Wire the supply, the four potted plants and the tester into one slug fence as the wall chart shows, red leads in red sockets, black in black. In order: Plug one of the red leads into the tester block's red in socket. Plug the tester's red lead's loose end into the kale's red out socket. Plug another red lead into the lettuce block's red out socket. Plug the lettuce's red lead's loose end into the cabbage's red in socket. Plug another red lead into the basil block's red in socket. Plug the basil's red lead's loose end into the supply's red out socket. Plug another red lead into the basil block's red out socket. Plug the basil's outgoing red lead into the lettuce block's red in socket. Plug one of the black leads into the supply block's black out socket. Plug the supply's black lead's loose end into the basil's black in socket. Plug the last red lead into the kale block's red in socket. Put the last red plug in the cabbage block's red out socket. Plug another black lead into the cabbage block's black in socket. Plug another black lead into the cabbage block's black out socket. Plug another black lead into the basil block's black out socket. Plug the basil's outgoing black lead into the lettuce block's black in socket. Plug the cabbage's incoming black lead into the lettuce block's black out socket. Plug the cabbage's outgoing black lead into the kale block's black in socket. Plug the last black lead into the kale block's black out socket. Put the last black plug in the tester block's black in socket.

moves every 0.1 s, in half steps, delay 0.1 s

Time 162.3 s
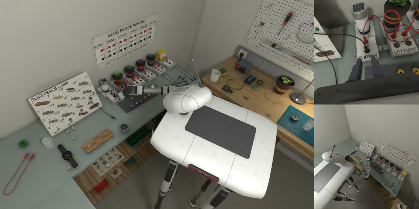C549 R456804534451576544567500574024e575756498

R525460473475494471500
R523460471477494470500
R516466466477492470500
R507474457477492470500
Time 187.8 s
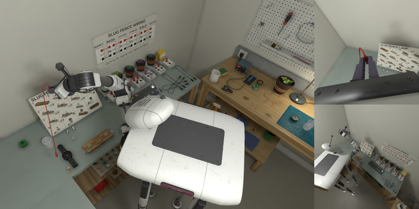C549 R399678420420554524528500596010e473712462

hold
hold
hold
hold
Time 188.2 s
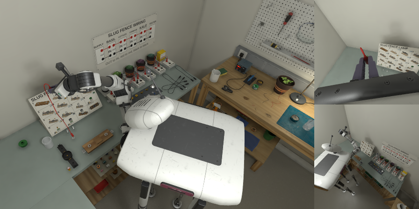C549 R399679420420555524528500596010e473713462

hold
hold
hold
hold
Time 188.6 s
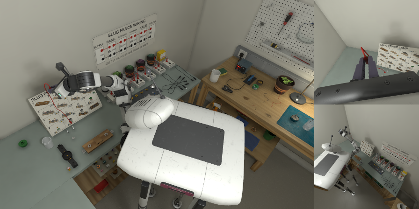C549 R399679420420555524528500596010e473713462

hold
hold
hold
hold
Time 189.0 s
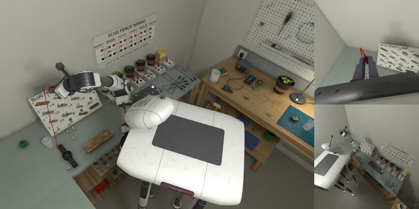C549 R399679420420555524528500596010e473713462

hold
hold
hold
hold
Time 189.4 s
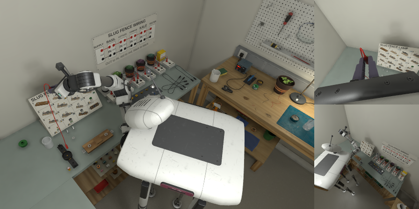C549 R399679420420555524528500596010e473713462

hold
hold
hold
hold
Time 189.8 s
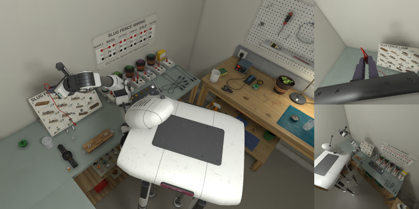C549 R399679420420555524528500596010e473713462

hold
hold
B499498499
B498496498
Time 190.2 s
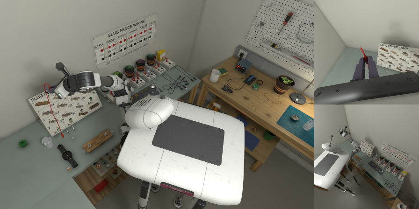C549 R399679420420555524528500596010e473713462

B496492495
B494488493
B493484491
B491480489
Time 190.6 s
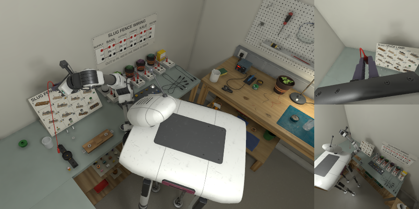C549 R403679425420555525530500595010e476713465

B489476486
B488473485
B487471483
B485468481
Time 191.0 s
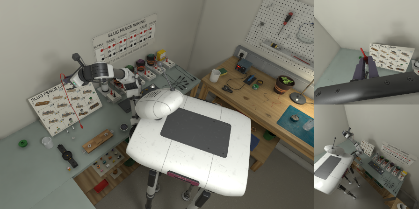C549 R412678440421555528534500594010e486713476

B483465479
B482462479
B481460477
B481458476
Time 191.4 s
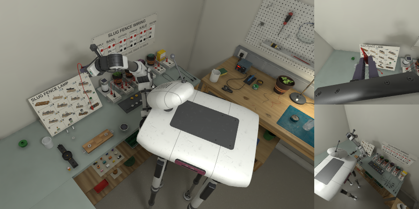C549 R428678461423555533539500592010e503713492

B480457475
B479456475
B479455474
B479455474
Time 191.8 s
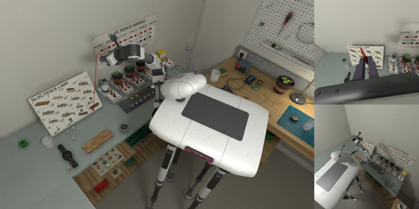C549 R448679484426555539546500589010e525713509

B479455473
B478455473
B478455474
B479456475
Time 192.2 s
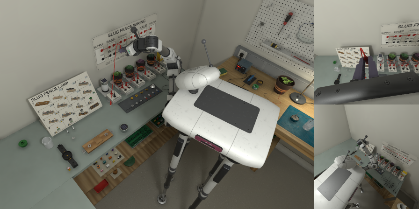C549 R471679508429555544553500585010e550713527

B480457476
B481459476
B482461477
B483463478
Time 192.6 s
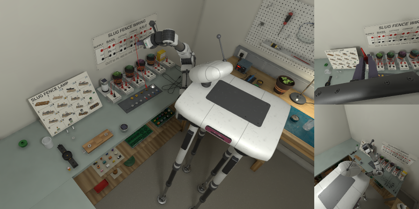C549 R494679528432555549559500581010e575713541

B484465480
B485467481
B486470483
B488474485
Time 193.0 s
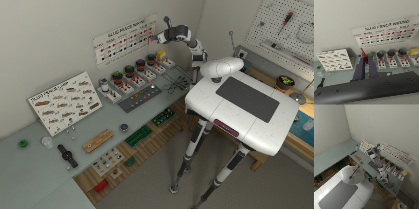C549 R514679543435555553563500577010e596713552

B490478487
B491481489
B493484491
B495488493
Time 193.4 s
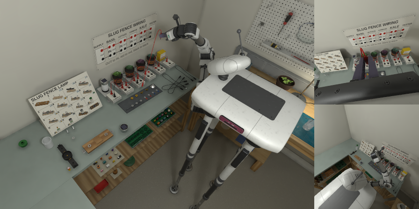C549 R527679551437555555566500575010e610713558

B497493496
B498497498
hold
hold
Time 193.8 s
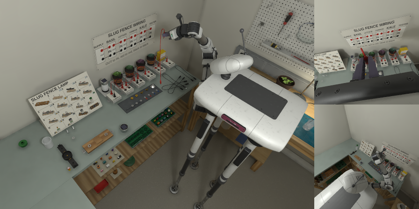C549 R531679554438555556567500574010e615713560

hold
hold
hold
hold
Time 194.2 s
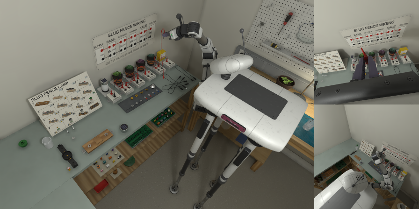C549 R531679554438555556567500574010e615713560

hold
hold
hold
hold
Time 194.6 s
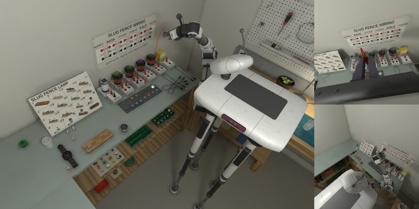C549 R531679554438555556567500574010e615713560

hold
hold
hold
R510512497
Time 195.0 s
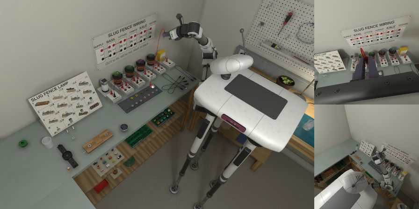C549 R531679554438555556567500574010e615713560

R521526494e534512502
R537550490e561522503
R551570486e581534503
R555586486e585546505
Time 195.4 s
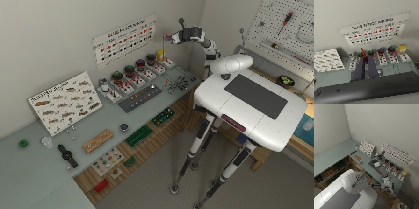C549 R536686552438554557567500574010e622715560

R549596487e586548499
R533604490e578550496
R518608498500502498500e553554504
R506606517
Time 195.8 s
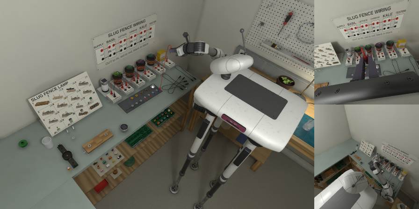C549 R545707550438554557567500574010e640725560

R496600537
R490592555498500500500
R487582568
R486576576
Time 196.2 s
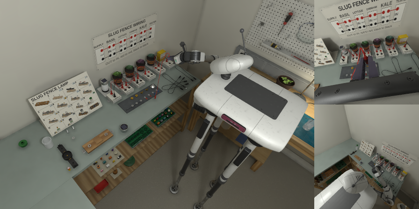C549 R544727559438555557568500573010e646741564

R485572580
R485570584500502502500
R485566586
R483564588
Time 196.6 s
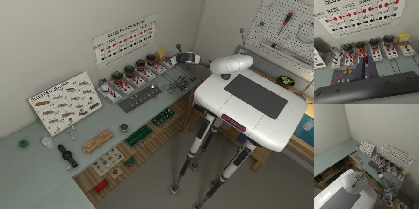C549 R541743576438554557568501573010e649758566

R484560590
R484558594502502500500
R484556596
R484554596
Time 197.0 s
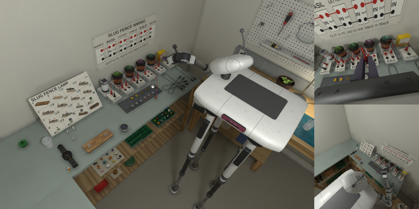C549 R538756595439554557569500573010e650771566

R484554596
R484554596
R482554596500502500500
R482554596
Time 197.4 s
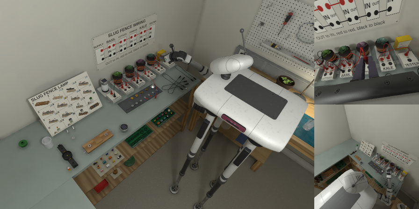C549 R535768615439554558569500573010e648780566

R484556596
R486560594502502502500
R485568586
R487580570
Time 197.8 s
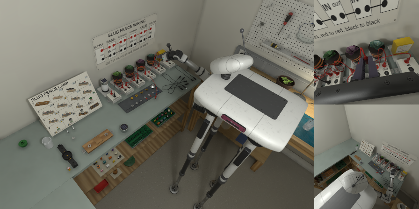C549 R531780634439554558569500572010e642787567

R491592551500502500500
R497598530
R499596512
R500574504
